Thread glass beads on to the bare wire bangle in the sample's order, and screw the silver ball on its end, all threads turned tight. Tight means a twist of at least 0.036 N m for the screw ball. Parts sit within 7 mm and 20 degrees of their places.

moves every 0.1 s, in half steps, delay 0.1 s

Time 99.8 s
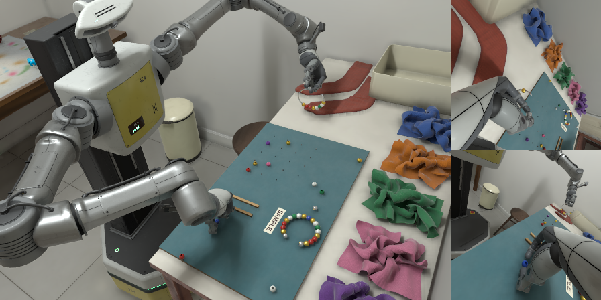C540 R474692403501600501534498594007t517534622i518568624m507547580r489543571e386626354 L554660511455517412441420514001t517461634i517437635m507451568r489453560e497611619

Rt501505500i501495500 Lt508485495
Rt501505500i500495500 Lt508485495
Rt501505500i500495500 Lt508485495
Rt500502499i500498499 Lt508485495
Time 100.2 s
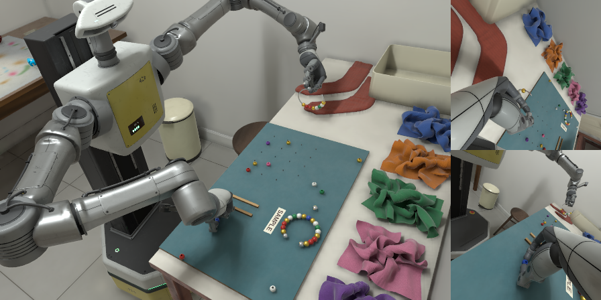C540 R474692403501600501534498594001t518539623i519564624m507547580r489544571e386626354 L554660511455517412441420514001t517461634i517437635m507451568r489453560e497611619

Rt500504498i501495497m500500498r500500499 Lt508485495
Rt500507497i501493496m500500496r500500497 Lt508485495
Rt500507497 Lt508485495
R497496500t500508497i501493497m500500497r500500497 Lt508485495
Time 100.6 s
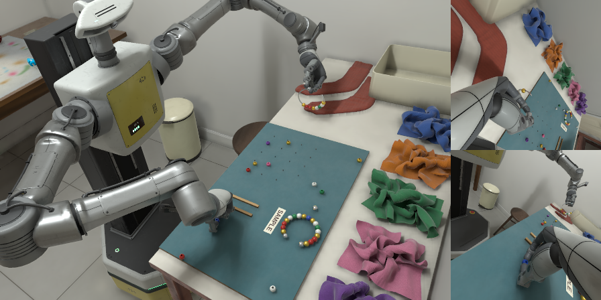C540 R474692403501600501534498594000t518539622i519563623m507547577r490544569e386626354 L554660511455517412442420514001t517461634i517437635m507451568r489453560e497611619

R497490500t500507497m500500497r500500497e504490502 Lt508485495
R500478500t500507498m500500497r500500497 Lt508485495
R500464500t500507498m500500497r500500497 Lt508485495
R507452510501502499500t500507498m500500497r500501497 Lt508485495
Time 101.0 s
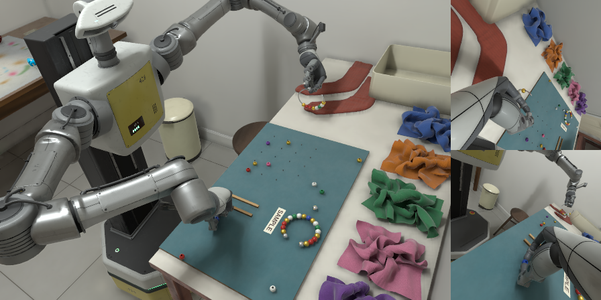C540 R474688403501600501534499594000t518540622i519563623m507547573r490544565e386624355 L554660511455517412442420514001t517461634i517437635m507451568r489453560e497611619

R519444526502506496500 Lt508485495
R537448547502510493500t500507497m500500497r500501497 Lt508485495
R555460566501514489500t500507497m500500497 Lt508485495
R563474578502516487500t500507497m500501497r500501498e553492508 Lt508485495
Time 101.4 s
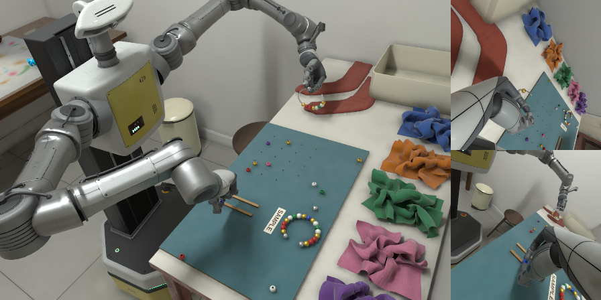C540 R482678412506600502540496592000t518540622i519563623m507548570r489545561e391621356 L554660511455518412441420514001t517461634i517437635m507451568r489453560e497611619

R565480584504518486500t500507498e562494511 Lt508485495
R567480585504518483500t500507498r499502499e564496514 Lt508485495
R568480584504518483500t500507498 Lt508485495
R568482584504518483500t500507498 Lt508485495
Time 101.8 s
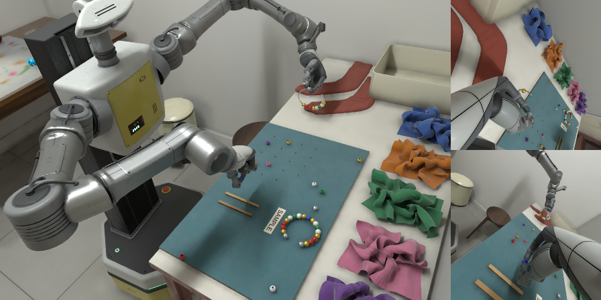C540 R497674429515599502551490586000t518540622i519563623m507548568r489547560e405619359 L554661511455517412442420514001t517461634i517437635m507451568r489453560e497611619

R567482585504518483500t500507497 Lt508485495
R567482585502516482500t500507497 Lt508485495
R568482584502516482500t500507497 Lt508485495
R568482584504518483500t500507498 Lt508485495
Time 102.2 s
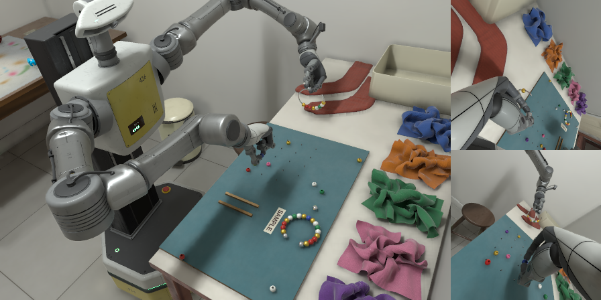C540 R512670446526597501559483579000t518540622i519563623m507548568r489547560e421623365 L554660511455518412441420514001t517461634i517437635m507451568r489453560e497611619

R568482584504518483500t499507498 Lt508485495
R567484583504518483500t499507498 Lt508485495
R567484583504518483500t499507498 Lt508485495
R568482584502518482500t499507497e584538572 Lt508485495
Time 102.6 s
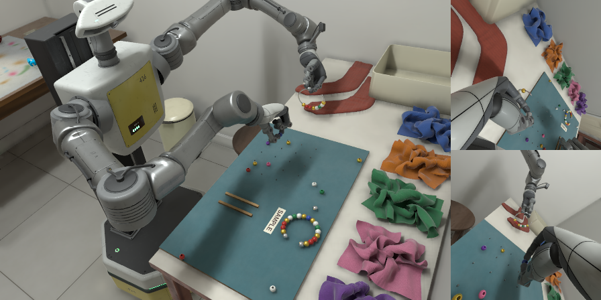C540 R527667464535593499567475570000t518540622i519563623m507548568r489547560e440631376 L554661511455517412442420514001t517461634i517437635m507451568r489453560e497611619

R568482584501518483500t499507497 Lt508485495
R568482584501518483500t499507497 Lt508485495
R568482584504518483500t499507498 Lt508485495
R568482584504518483500t499507498 Lt508485495
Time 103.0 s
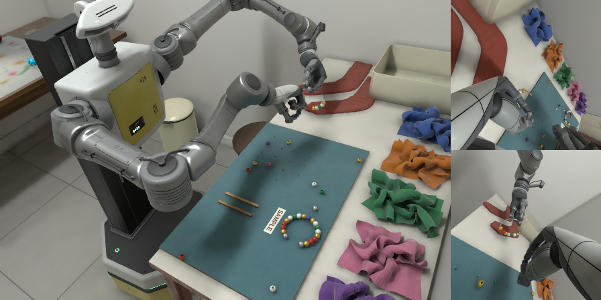C540 R543663482545589495572467561000t518540622i519563623m507548568r489547560e456637393 L554660511455517412441420514001t517461634i517437635m507451568r489453560e497611619

R567486585502516485500t499507498 Lt508485495
R561488582501512489500t499507497e553510600 Lt508485495
R552492575500508492500t499507497e542504591 Lt508485495
R541496563t499507497e530502575 Lt508485495
